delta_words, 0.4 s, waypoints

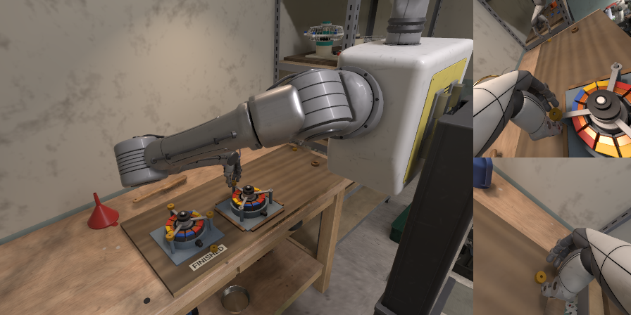R 285 638 1347, -1 100 1, -67 -1 74, 38, tips 14 23 134, 26 78 135, 7 78 136, -11 43 71. L -41 605 935, 0 100 0, -44 0 -90, 28, tips 15 -29 135, 26 -72 136, 7 -73 135, -11 -44 71. Base. Camera 709, -2 47 88, 100 4 0

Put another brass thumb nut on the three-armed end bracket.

R down 1 away 1 tipaway 0t500500500m500500500r500500500 L right 1 away 2 tipaway 0 open 1t500500500i500499500m500500500r500500500 B500500500
